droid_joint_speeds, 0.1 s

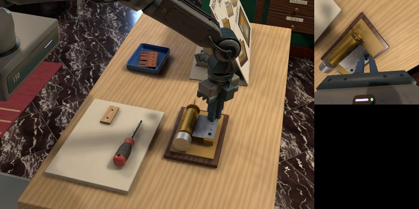R joints 13 68 32 66 -37 56 -120, 707 43 60, -1 0 -100, 58 81 -1, 13. Torso joints 595. Base. Camera 824 -1094 898, -20 79 -58, 96 27 4

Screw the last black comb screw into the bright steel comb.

[0.13, 0.07, 0.33, 0.06, -0.44, 0.12, -1.98, 0.88, 0.000, 0.000, 0.000, 0.00]
